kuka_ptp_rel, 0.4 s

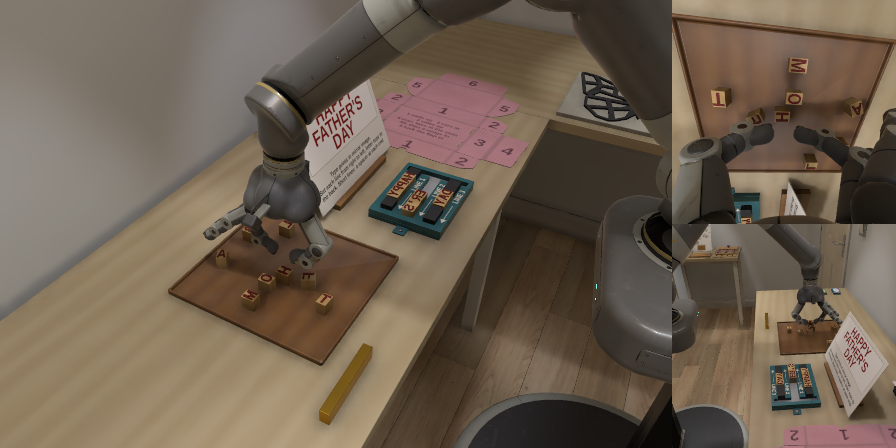R joints -32 39 -30 101 13 51 -18, 628 83 61, 6 -1 -100, 99 -12 6, 23, tips 0 -24 158, 30 125 157, 0 22 160, -30 121 160. Torso joints 694. Camera 294 713 697, 28 -73 -63, -93 -36 0

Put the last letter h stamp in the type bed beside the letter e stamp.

PTP_REL {A1 0.40, A2 2.61, A3 1.44, A4 -0.01, A5 2.24, A6 -3.20, A7 0.93}
GRIP(21.6)
SET_thumb({thumb_x 0.0, thumb_y 2.5, thumb_z -0.1})
SET_middle({middle_x 0.0, middle_y -2.0, middle_z 0.0})
